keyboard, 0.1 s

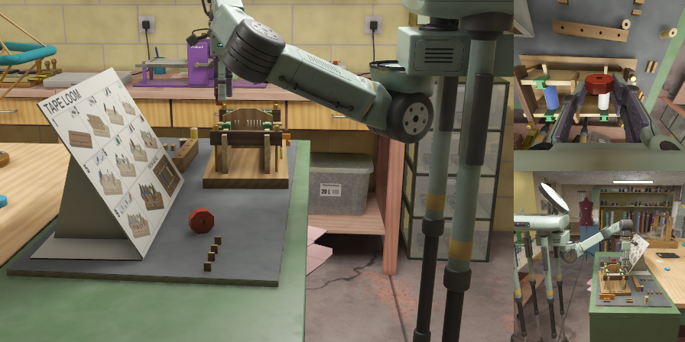R -85 258 1504, -1 100 4, -1 -4 100, 42. Base. Camera 1306, 0 29 96, 100 0 0

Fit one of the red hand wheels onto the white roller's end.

> d24 r2 w2 x8
